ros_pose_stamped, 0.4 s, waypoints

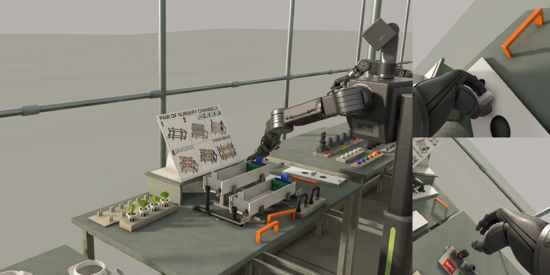R 523 -381 1222, 13 5 -99, 93 34 14, 20, tips 12 23 105, 20 56 105, 5 56 105, -8 34 55, -18 33 49. L 647 101 848, 0 0 -100, -97 -26 0, 27, tips 13 -20 104, 20 -59 105, 5 -59 105, -9 -33 56, -18 -33 50. Base. Camera -839 1624 1545, 75 -61 -24, -63 -78 2
right_pose: {position: {x: 0.5230, y: -0.3808, z: 1.2221}, orientation: {x: 0.572, y: 0.817, z: 0.059, w: 0.038}}
right_gripper: {position: 0.0197}
right_thumb: {thumb_x: 0.0123, thumb_y: 0.0234, thumb_z: 0.1046}
right_index: {index_x: 0.0200, index_y: 0.0557, index_z: 0.1052}
right_middle: {middle_x: 0.0055, middle_y: 0.0557, middle_z: 0.1050}
right_ring: {ring_x: -0.0085, ring_y: 0.0338, ring_z: 0.0554}
right_little: {little_x: -0.0182, little_y: 0.0331, little_z: 0.0495}
left_pose: {position: {x: 0.6466, y: 0.1007, z: 0.8480}, orientation: {x: 0.792, y: -0.610, z: 0.000, w: 0.000}}
left_gripper: {position: 0.0270}
left_thumb: {thumb_x: 0.0129, thumb_y: -0.0196, thumb_z: 0.1044}
left_index: {index_x: 0.0199, index_y: -0.0593, index_z: 0.1049}
left_middle: {middle_x: 0.0053, middle_y: -0.0592, middle_z: 0.1053}
left_ring: {ring_x: -0.0086, ring_y: -0.0334, ring_z: 0.0557}
left_little: {little_x: -0.0182, little_y: -0.0325, little_z: 0.0503}
base: {forward: 0.0000, left: 0.0000, turn_left: 0.000}

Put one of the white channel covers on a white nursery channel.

right_pose: {position: {x: 0.5228, y: -0.3807, z: 1.2222}, orientation: {x: 0.572, y: 0.817, z: 0.058, w: 0.038}}
right_gripper: {position: 0.0194}
right_thumb: {thumb_x: 0.0124, thumb_y: 0.0235, thumb_z: 0.1046}
right_middle: {middle_x: 0.0055, middle_y: 0.0557, middle_z: 0.1049}
right_ring: {ring_x: -0.0085, ring_y: 0.0339, ring_z: 0.0547}
right_little: {little_x: -0.0180, little_y: 0.0331, little_z: 0.0495}
left_pose: {position: {x: 0.6465, y: 0.1008, z: 0.8460}, orientation: {x: 0.794, y: -0.608, z: 0.000, w: 0.000}}
left_gripper: {position: 0.0177}
left_thumb: {thumb_x: 0.0129, thumb_y: -0.0246, thumb_z: 0.1044}
left_index: {index_x: 0.0199, index_y: -0.0553, index_z: 0.1049}
left_middle: {middle_x: 0.0053, middle_y: -0.0542, middle_z: 0.1053}
left_ring: {ring_x: -0.0087, ring_y: -0.0334, ring_z: 0.0556}
left_little: {little_x: -0.0180, little_y: -0.0325, little_z: 0.0504}
base: {forward: 0.0001, left: 0.0003, turn_left: 0.000}
